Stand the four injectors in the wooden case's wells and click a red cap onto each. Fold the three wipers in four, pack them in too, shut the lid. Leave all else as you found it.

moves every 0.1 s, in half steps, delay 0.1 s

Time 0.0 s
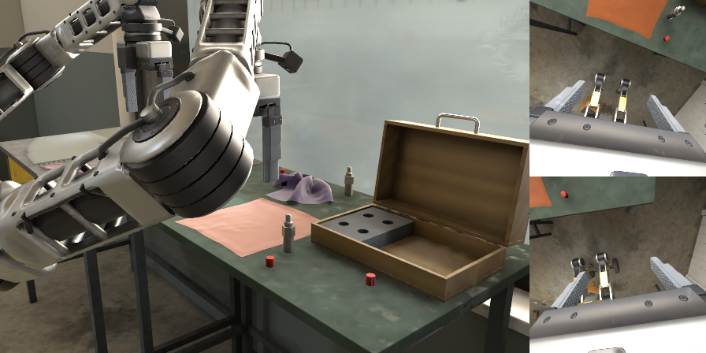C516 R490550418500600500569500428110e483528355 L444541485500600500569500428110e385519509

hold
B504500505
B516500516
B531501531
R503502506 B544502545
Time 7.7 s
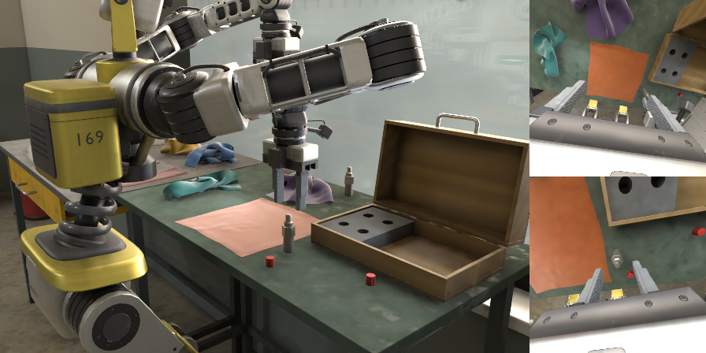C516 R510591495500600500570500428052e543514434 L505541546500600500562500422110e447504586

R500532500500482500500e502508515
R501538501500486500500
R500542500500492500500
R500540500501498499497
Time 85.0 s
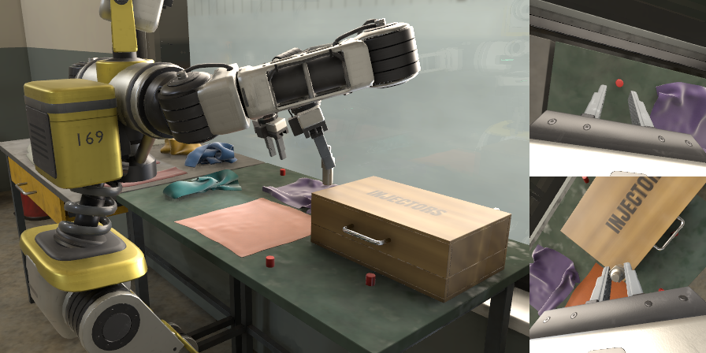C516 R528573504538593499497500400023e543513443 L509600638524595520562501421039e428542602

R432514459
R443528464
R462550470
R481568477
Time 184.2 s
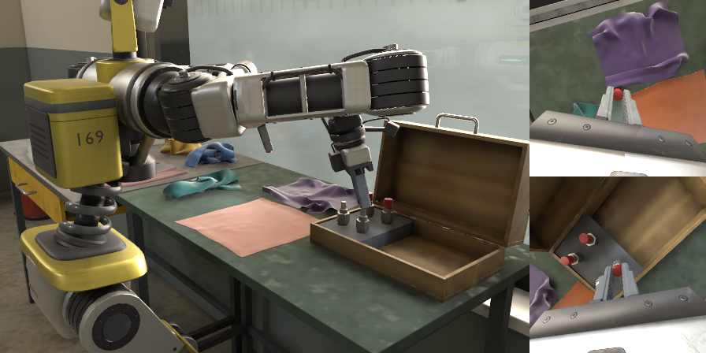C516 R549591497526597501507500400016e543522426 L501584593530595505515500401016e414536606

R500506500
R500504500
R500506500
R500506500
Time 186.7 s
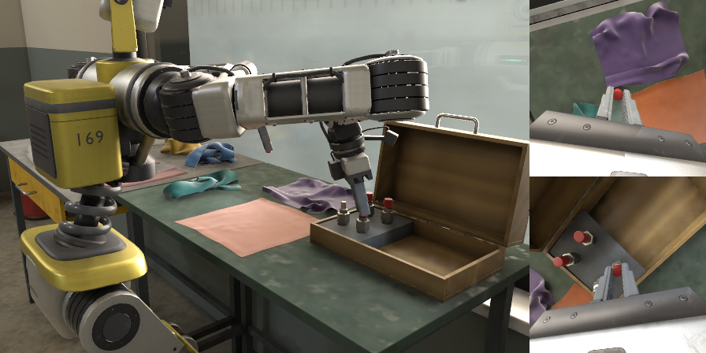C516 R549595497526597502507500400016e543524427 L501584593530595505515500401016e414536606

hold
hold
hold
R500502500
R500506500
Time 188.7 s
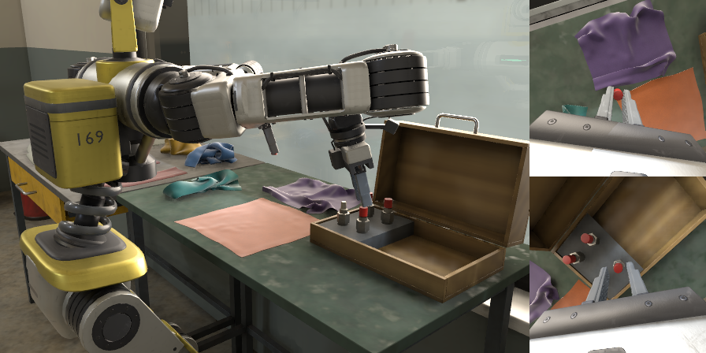C516 R549587497526597502508500400032e542521425 L507583581530595503510500401016e424536604

R512468478500510503500 L539500414499512499500e560494479
R517478472500516506500 L539500414500512500500
R521486465502518507500 L541498412500510500500
R524492462502518507500 L541500415500510500500
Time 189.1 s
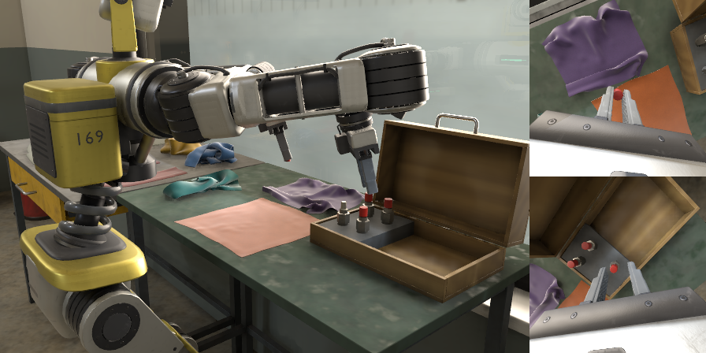C516 R552580492523597500499500400036e540520419 L515583562531595501502500400016e438536598

R524494459502520507500 L539498416500510500500
R524496459500520506500 L538498415500512500500
R524496459500520506500 L539498414499512499500
R524494459500520506505 L539500414499510499500e560492447
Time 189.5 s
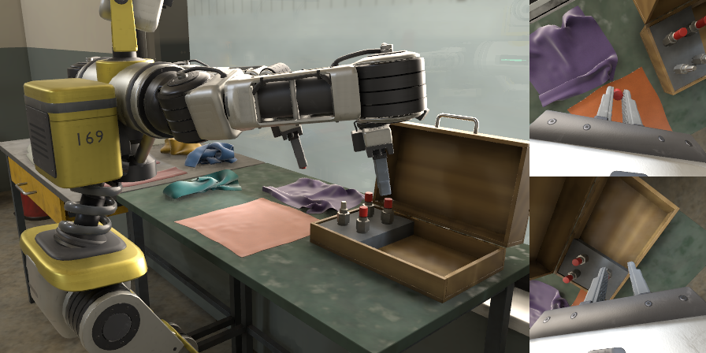C516 R557579483518598498484501401036e537522412 L523583543530595498494500400016e452536588

R524494459500520506500e486502474 L539500414501510499500
R525494461502518507500e486500476 L539498414501512499500
R525494461502518507500 L539498416499512499500
R523494461500518506500 L538500418499510499500
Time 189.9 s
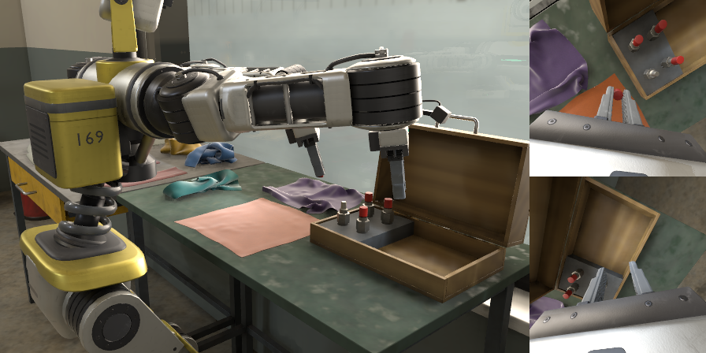C516 R563578473512599497468501405041e534523406 L533583522530595495484500401016e464535574

R519494465500516506500 L534506428500506500500
R517496472502514504503 L530512444500504500500
R513498480500512503500 L524516462
R508498486499508501497 L516514474
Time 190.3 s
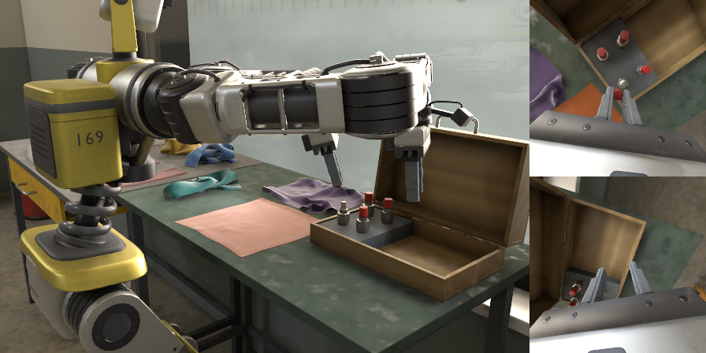C516 R567577466508600496458500409044e532525403 L540585509530595494481500402016e471536562

R504498493 L507508487
hold
hold
L501500501
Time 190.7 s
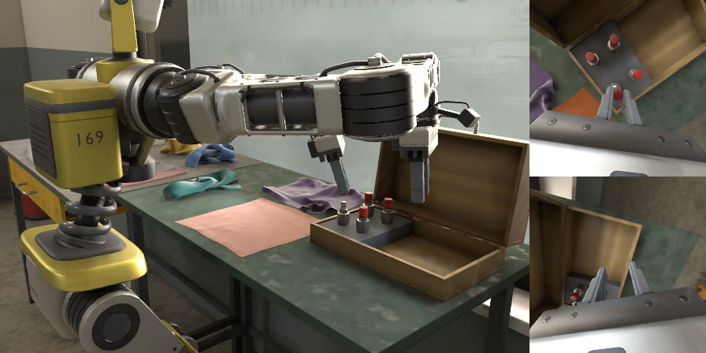C516 R567576465508600496456500410039e532525403 L540586507530595494481500402016e472537561

hold
hold
hold
L500508500
L500516500
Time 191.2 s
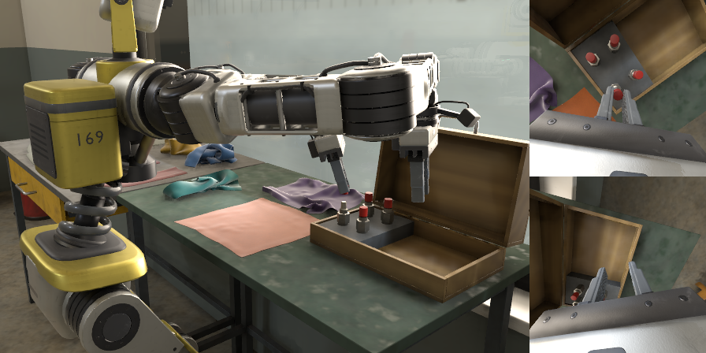C516 R567576465508600496457500410039e532525403 L541587507530595494481500402016e472537560

L501520501
L501518501
hold
L500504500
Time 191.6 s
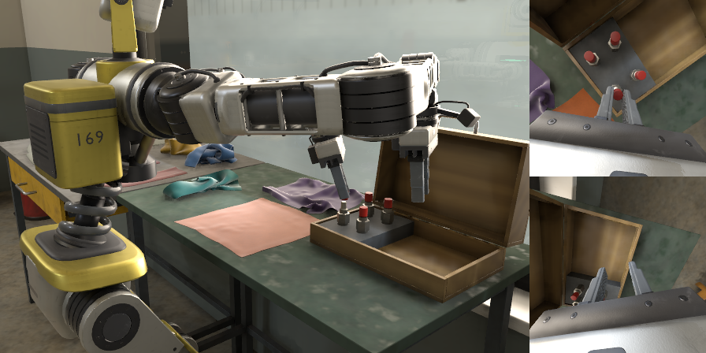C516 R567576465508600496457500410039e532525403 L541590508530595494481500402016e472539560

hold
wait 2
L500502500
L500504500
L500506500
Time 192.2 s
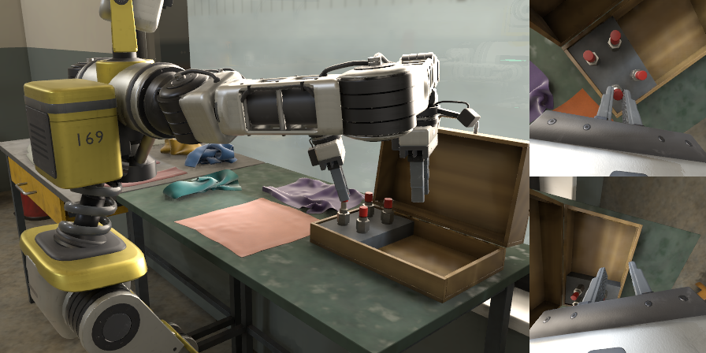C516 R567576465508600496457500410039e532525403 L541591508530595494481500402016e472539560

L500506500
L500504500
L500504500
L500506500
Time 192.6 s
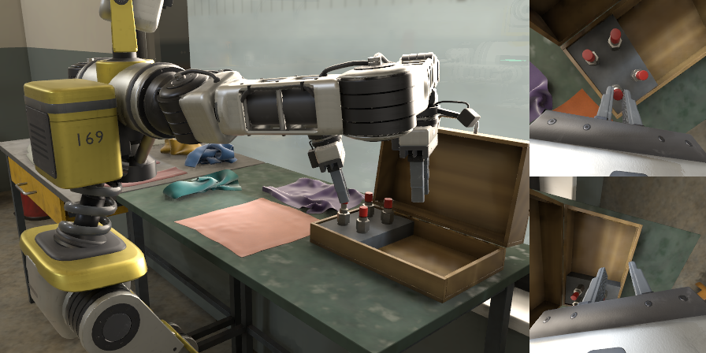C516 R567576465508600496457500410039e532525403 L541592508530595494481500402016e472540560

L500506500
L500506500
L500506500
L501506499
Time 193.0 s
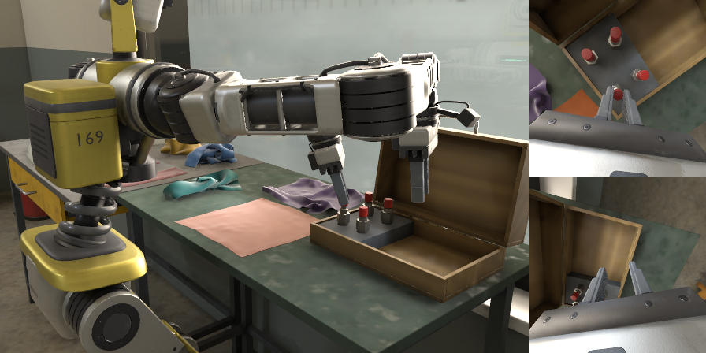C516 R567576465508600496457500410039e532525403 L541593508530595494481500402016e471541560

L501506499
hold
L500504500
L500506500
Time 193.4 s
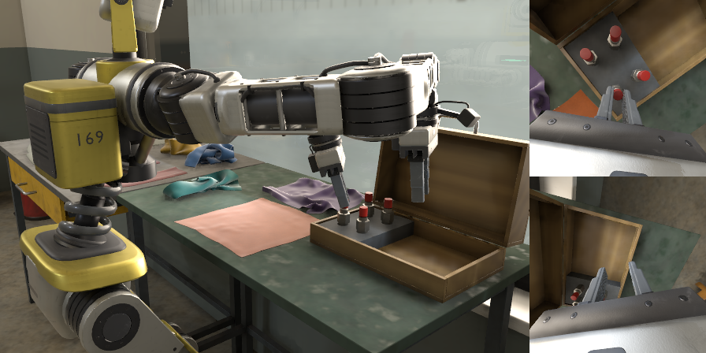C516 R567576465508600496457500410039e532525403 L541595507530595494481500402016e471541560

L500506500
L500508500
L500510500
L500510500
L500512500
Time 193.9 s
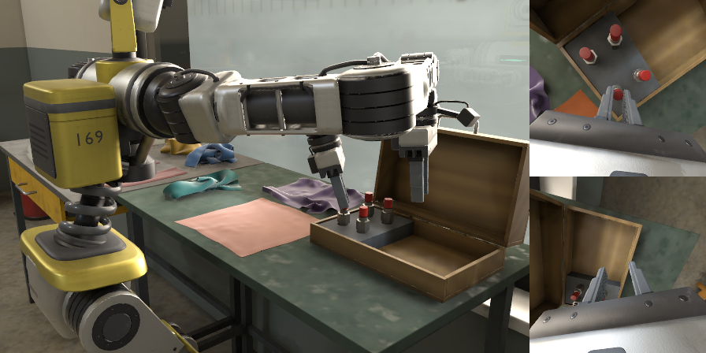C516 R567576465508600496457500410039e532525403 L541595508531595494481500402016e471541560

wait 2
L500510500
L500506500
L500502500
L501498499
L501494499
L500492500
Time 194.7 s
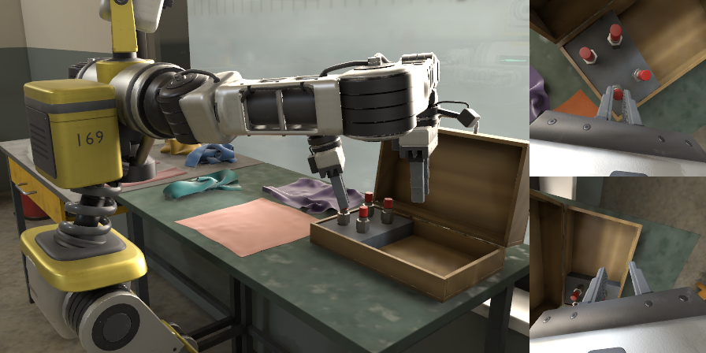C516 R567577465508600496457499410039e532525403 L541594508530595494481500402016e471541560

L500492500
hold
hold
hold
L500504500
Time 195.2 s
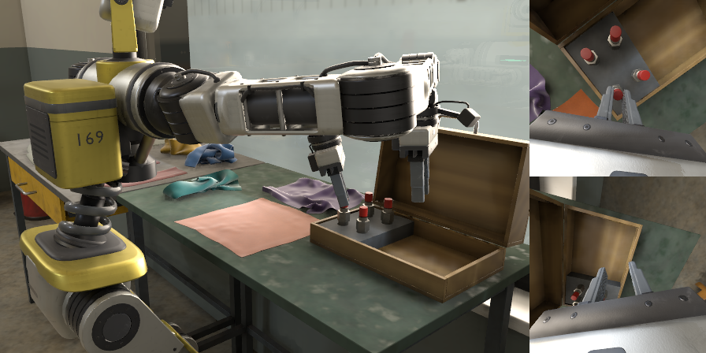C516 R567576465508600496457500410039e532525403 L541594508530595494481500402016e471541560

L500508500e500498500
Le500498500
hold
hold
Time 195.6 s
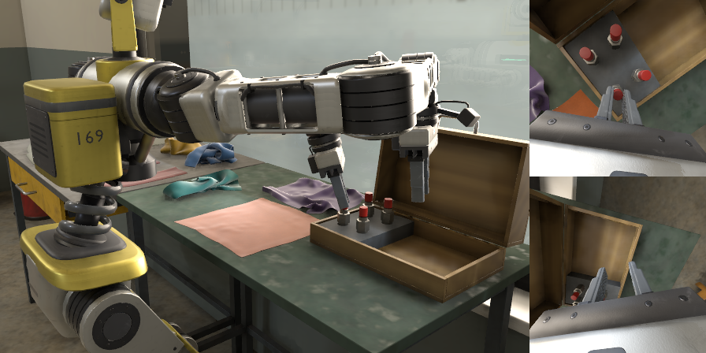C516 R567576465508600496457500410039e532524403 L541595508530595494481500402016e471541560

L500500500500500500516
hold
hold
hold
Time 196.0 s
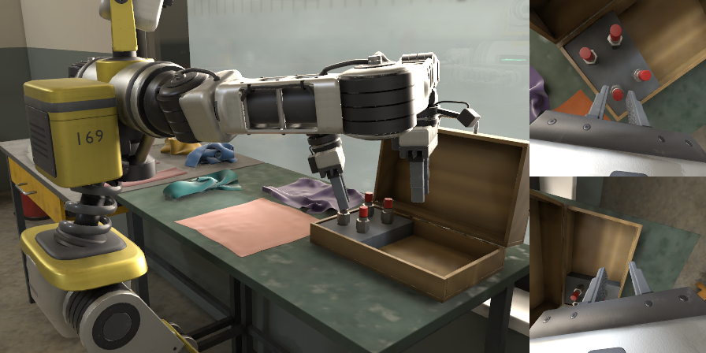C516 R567576465508600496457500410039e532524403 L541595508530595494481500402032e471541560

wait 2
R500496500 L500496500
R500482500e500484500 L500484500e500480500
R500466500e500464500 L500466500e500462500
R500454500e500452500 L500454500e500452500
R500450500e500452500 L500450500e500452500
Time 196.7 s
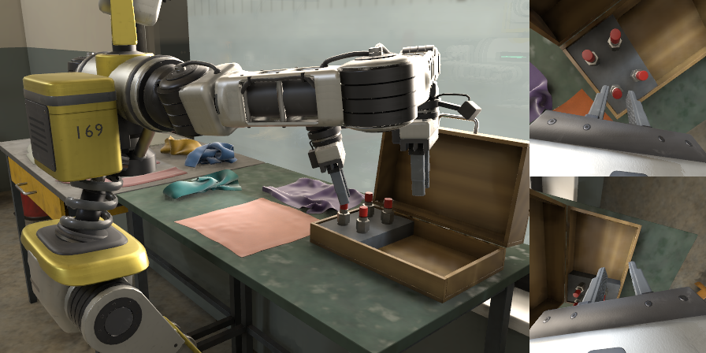C516 R567571465508600496457500410039e532518403 L541589508530595494481500402032e471534560

R500450500e500454500 L500450500e500452500
R500456500e500456500 L500456500e500456500
R500472500e500464500 L500472500e500468500
R500490500 L500490500
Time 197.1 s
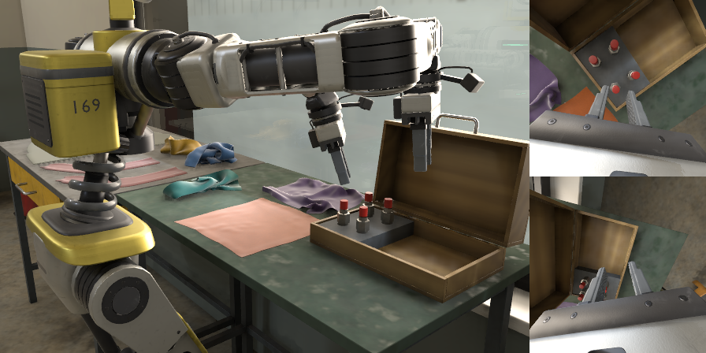C516 R567560465508600496457499410039e532509403 L541579508530595494481500402032e472525560

hold
hold
hold
R500498500
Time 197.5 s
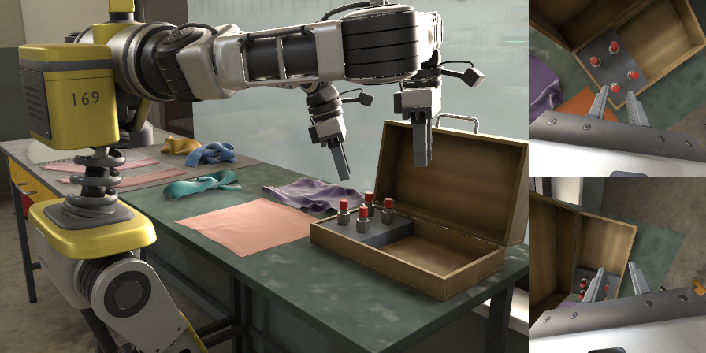C516 R567560465508600496457500410039e532508403 L541579508530595494481500402032e472524560

R499500501 L499500501
R487504505501504501500 L486500509500504500500
R474512511501506501500 L470500518501508501505
R458518519501510501500 L453502527502510504500
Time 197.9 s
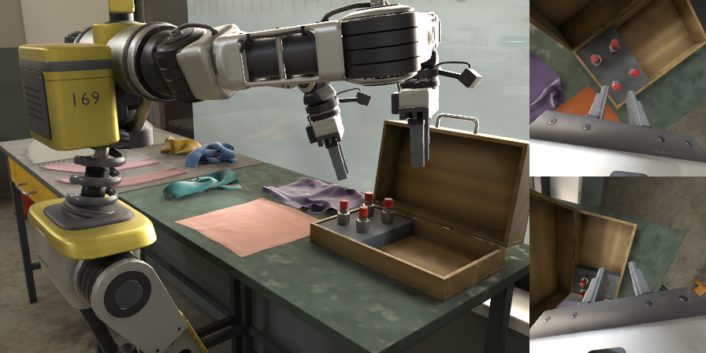C516 R565561467507600496454500411039e532509403 L538579509530595493478500402034e470525564

R449522523502512504505 L439502533503514506500
R439524528502514504500 L428502540505516507500
R432528529503516503500 L422502543503518508500e460492561
R429528530504516504497 L421502544503518508500
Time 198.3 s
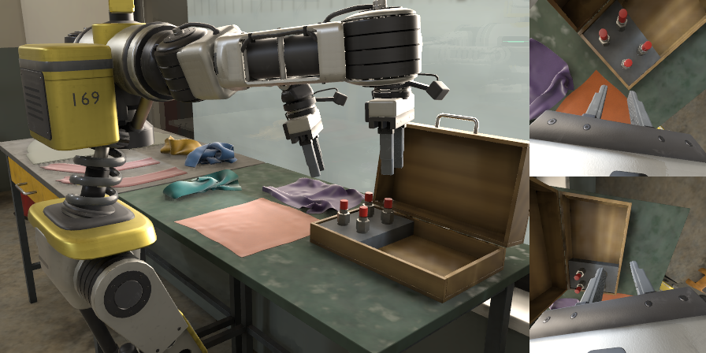C516 R552567473505600497445500416044e533509404 L523579518524597493467501406037e462524577

R430528531503516506500 L420502545503518508500
R430528531503516506500 L420502545503518508500
R430530531504516504500 L420502545505520510505
R430530528503516503500e517496529 L420502545505520510500
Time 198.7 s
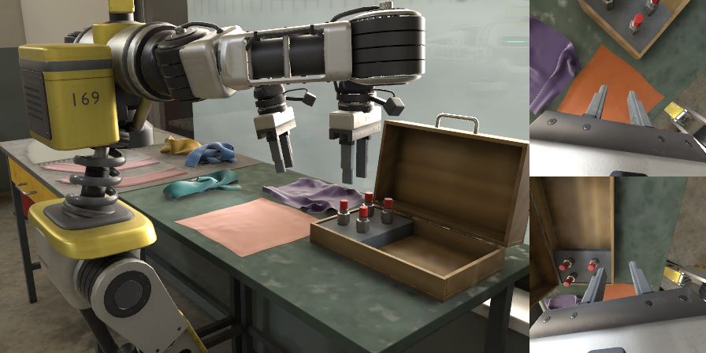C516 R536573479501600499435500424041e536510408 L505580528518598492454502411042e451524589

R430528528502516504500e520492535 L420502545503518508500
R430528528503512503500e519496545 L420504545503518508500
R430530528501508501500 L421504544505518507500
R430530525500506500500 L422506540505518507500
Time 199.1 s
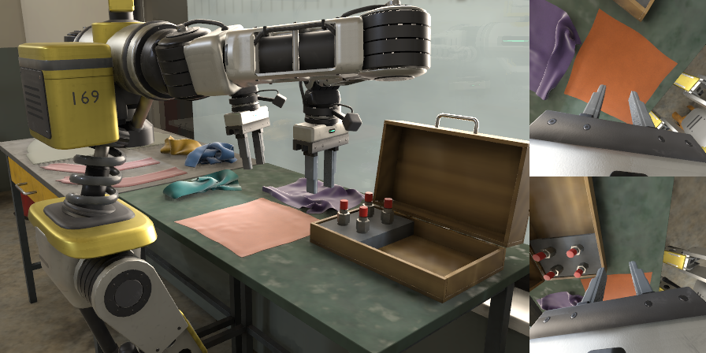C516 R519581487500600500428500430041e540509418 L486580539512599493441502419042e437523599

R430528525500506500500 L422512534503518508500
R430528525500506500500 L422520523505518510500e447496522
R430530525501506501500 L423528513506516508500
R430530522501506501500 L424538503507516507500
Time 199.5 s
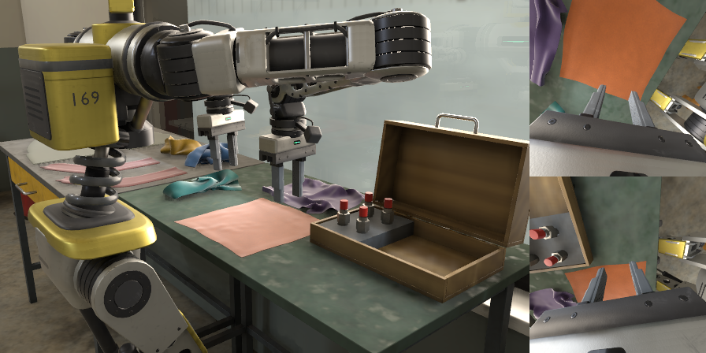C516 R506586491500600500426500433041e545511434 L471584544506600495432501427042e425522604

R433532522500506500500 L426546494507516507500
R440540515500506500500 L429550489506516505500
R451548506e498536561 L433552487505514507500e489520500
R465550497e496536540 L450552486e491532495
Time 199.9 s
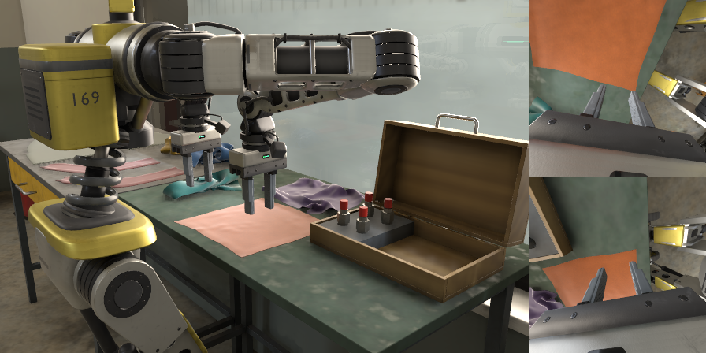C516 R493595495500600500423500436041e546518451 L455595542501600500424501436042e420528604

R474546492e494538524 L470548486501502501500
R483536492e495530514 L481538488
R490524496 L488526492
R494512497 L494514495
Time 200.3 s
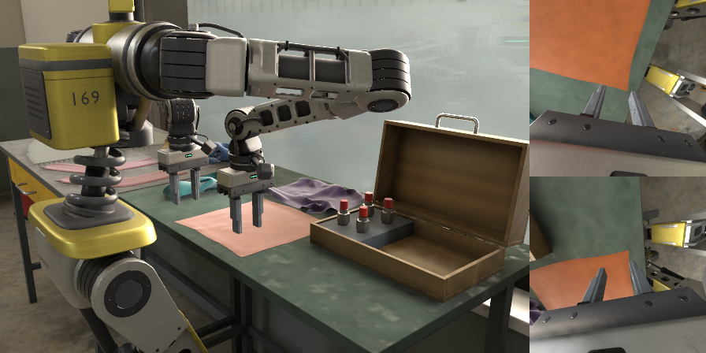C516 R488603494500600500423500436041e545525455 L450604539500600500423501436042e419534603

R499504499
hold
hold
R500504500500502500500 L500504500
R500508500 L499508501500496500500
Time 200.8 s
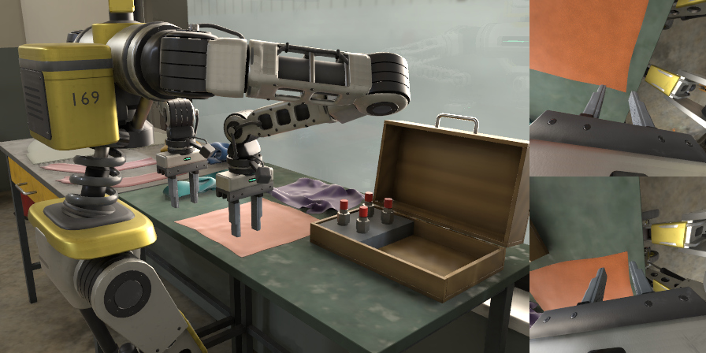C516 R488604493500600500423500436041e545526455 L450604539500600500423501436042e419535603

R497514500500504500500 L499512501500494500500
R496518499500506500500 L497516500500492500500
R496520496500506500500 L496520499500490500500
R497522497500506500500 L497522500500490500500
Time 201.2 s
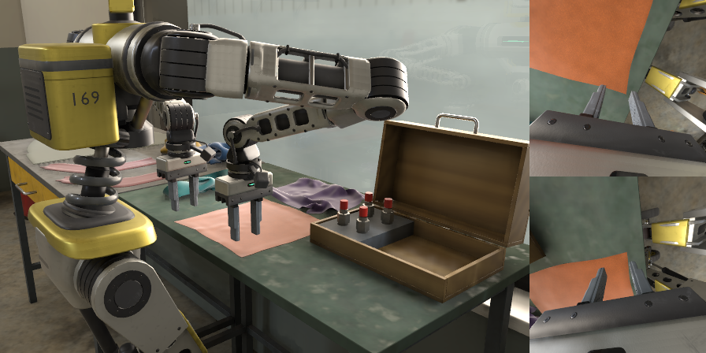C516 R488607493500600500421500439041e544529456 L449607539500600500426500432042e418538602

R496522499500506500500 L497522500499490501500
R496522499500506500500 L497522500500490500500
R497520497 L497518500500490500500
R497516497500504500500 L499516499500492500500
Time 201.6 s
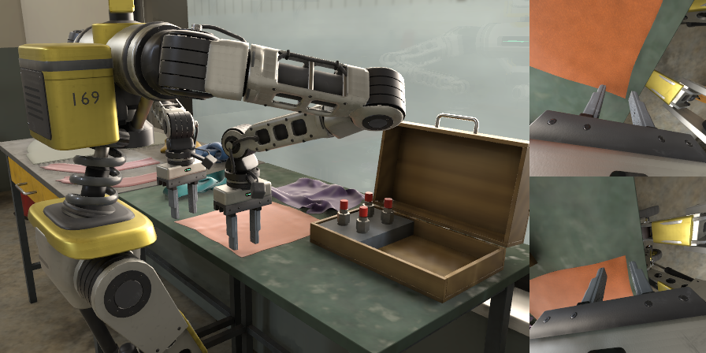C516 R487612493500600500418500443041e543533456 L448612539500600500432500427042e417541602

R497512500 L499512499500494500500
R499508499500502500500 L499508499500496500500
R500504500
hold
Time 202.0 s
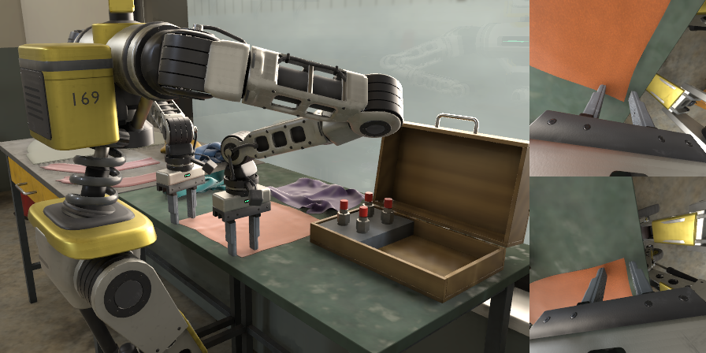C516 R486614492500600500417500444041e543534456 L448615539500600500435500424042e417542601

hold
hold
R500502500 L500500500
R500504500 L500502500
R500506500 L500504500
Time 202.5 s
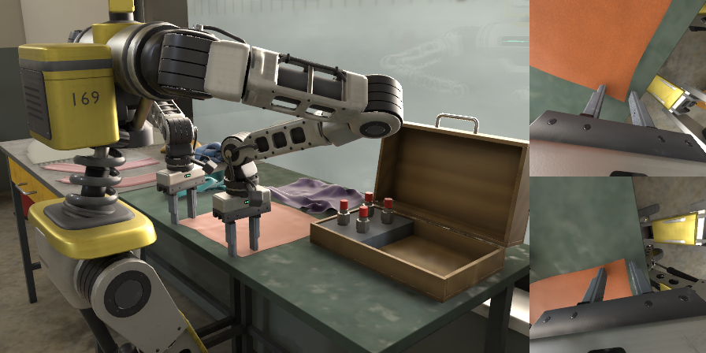C516 R486615493500600500417500444041e543534456 L448615539500600500435500424042e417542601

R500508500
R500508500499500501493 L501502501500500500492
R504508501 L502500504
R506508503499500501490 L503500506499500501492
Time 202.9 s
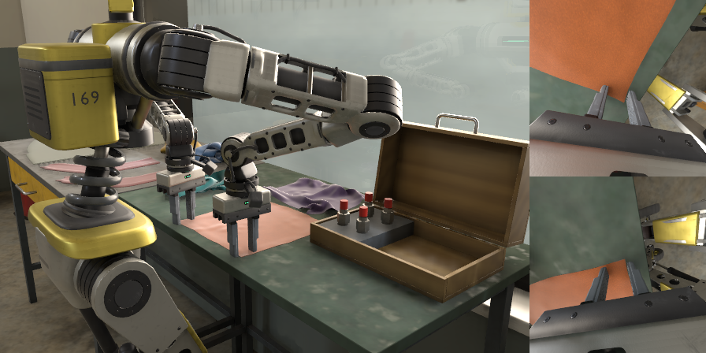C516 R487615493500600500417500444034e543534456 L448615539500600500435500424034e417542601

R507508504 L506502505
R506506503499500501495 L507504507500500500493
R507506504 L505504507
R507506504500500500493 L505504507500500500494
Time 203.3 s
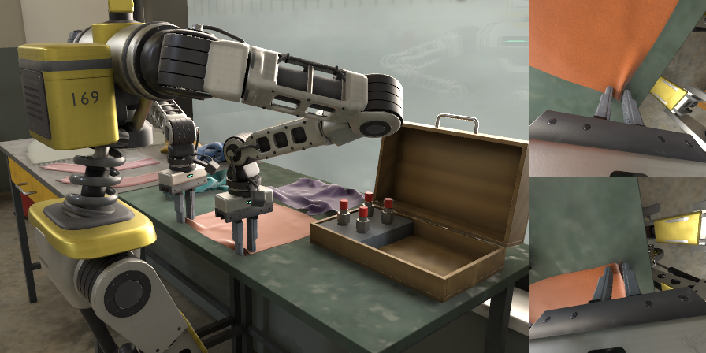C516 R488615494500600500417500444019e543534456 L450615540500600500435500424019e416541602

R510508504 L505504507
R509506503500502500496 L505504507500498500495
R510506504 L505504507
R509506505499500501500 L505504507500500500495
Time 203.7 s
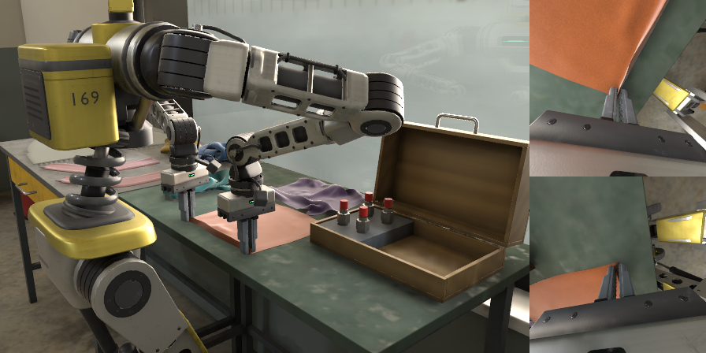C516 R489615494500600500417500444007e543533455 L451615542500600500435500424006e416541602

R509508505 L505506507
R509508503
R507506501
hold
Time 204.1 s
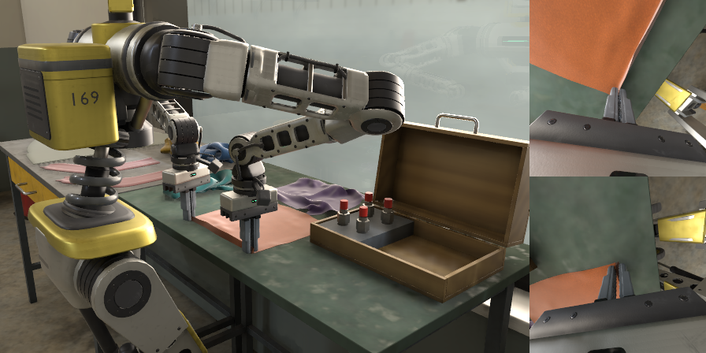C516 R490615495500600500417500444007e544533455 L451615542501600500435500424002e415540602

R503506500 L500506503
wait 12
R500500500
hold
R501502501500500500495
hold
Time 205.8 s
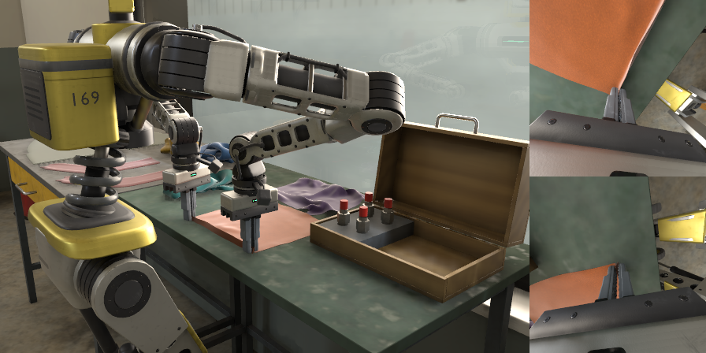C516 R490615495500600500417500444002e544533455 L451615542501600500435500424002e415540602

R500500500500500500497
R500500500500500500505
R500502500500500500495
hold
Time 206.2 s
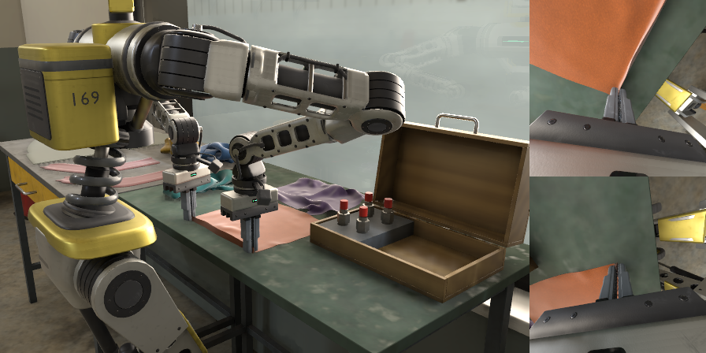C516 R490615495500600500417500444002e543533455 L451615542501600500435500424002e415540602

hold
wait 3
R503498500 L499500501500500503500
R503494500499500501500 L499494501
R503486500 L501484501497502503500
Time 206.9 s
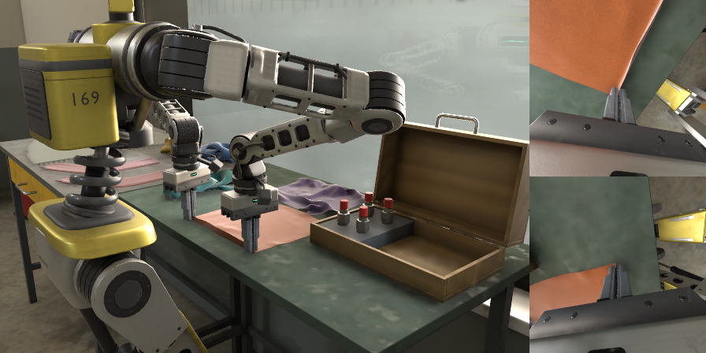C516 R490614495499600500417499444002e544532455 L451614542499600499435499424002e416540602

R503478500497498503500 L503476503497502503500
R504474504496498504500 L504474504497502503500
R507472507 L506472505496502504500
R510472507497500503500 L510470507496502504500
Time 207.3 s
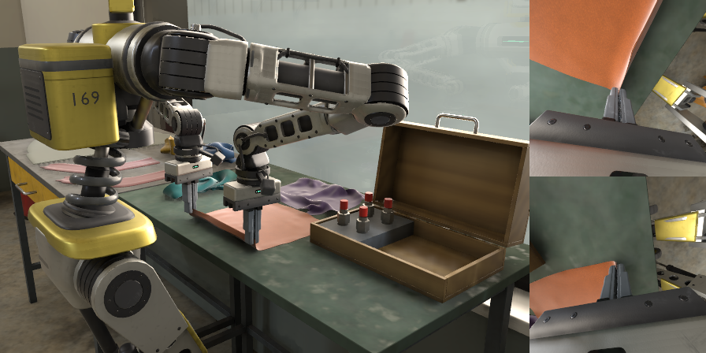C516 R491609496497600498418496443002e545528454 L453609543497600497434496425002e415536603

R512472508496498504500 L512472508496502504500
R513472509496498504500 L513474509497502503500
R513474512496500504500 L513474512499502504500
R516474515497500503500 L515474514497502506500
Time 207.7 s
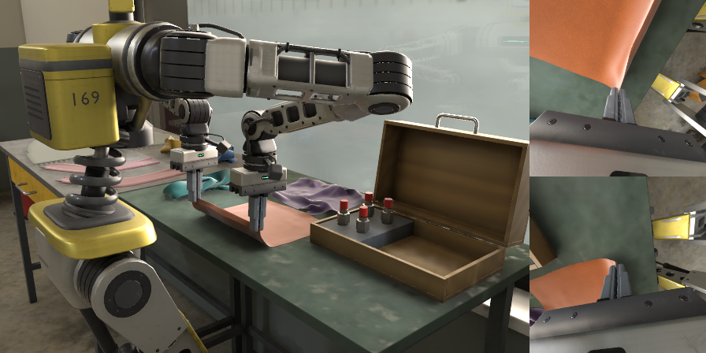C516 R494603498493600495418492443002e545524453 L455603545494600495433493426002e416532604

R519476515497498503500 L519476515496502504500
R520478516496498504500 L520480516496502504500
R520480516496500504500 L522480518497502503500
R522482518497500503500 L523482516497502503500
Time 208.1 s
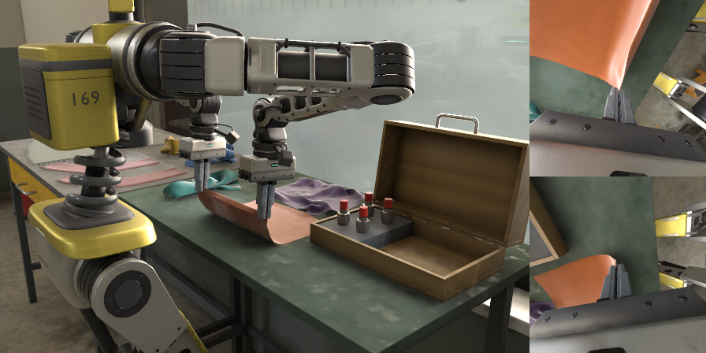C516 R498598502491599493419488443002e546520452 L460598549491599493432489428002e417528605

R523484519497498503500 L523484519496502504500
R526486519496498504500e500482506 L525486520496502504500
R526488522496498504500e502484504 L525488520497502503500
R526490522497498503500 L525490520497504503500
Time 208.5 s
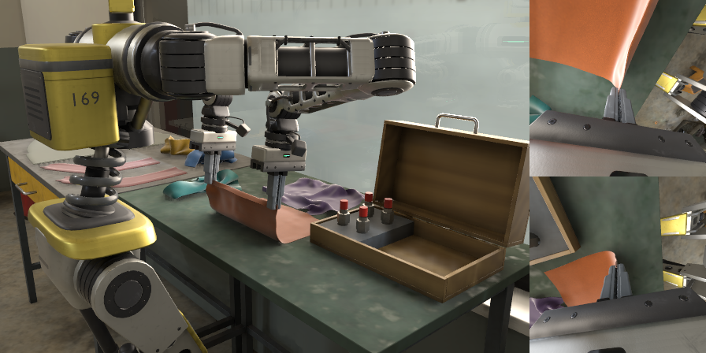C516 R504594506488599490420484442002e546517453 L465594553488599490431485429002e418526605

R526492522497500503500 L528492520496504504500
R526494522496500504500 L529494522496502504500
R528496523496498504500 L528496523497502503500
R528500523497498503500 L526500522497502503500e517492497
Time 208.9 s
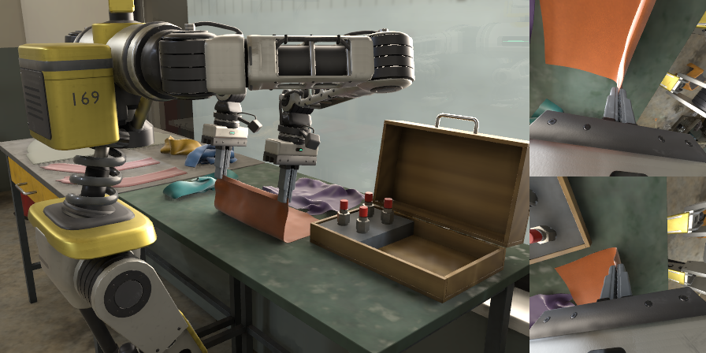C516 R510593511485598488421480442002e545517455 L471593558485598488430481431002e421526604

R528502520497498503500 L526502522497502503500
R528504520499498504500 L528504523497502503500
R526506522499500504500 L526506522494502503500
R526510522496500504500 L525508520494502503500
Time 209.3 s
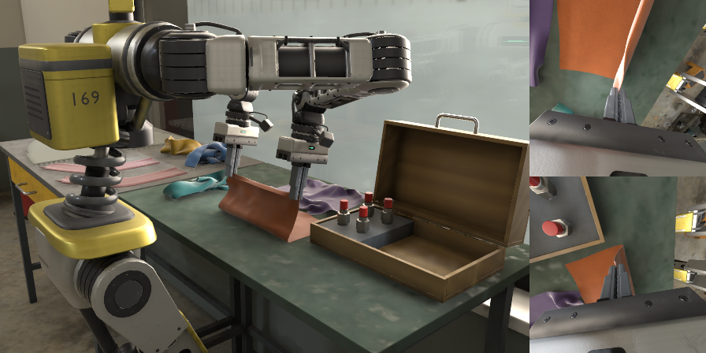C516 R516594515482597486422477441002e545518457 L477594562482597485430477433002e424525604

R526510522496498504500 L526510519497502503500
R525512520497498503500 L526514519497502503500
R523516519497500503500 L523516519497502503500
R522518518497498503500 L522518518497502503500
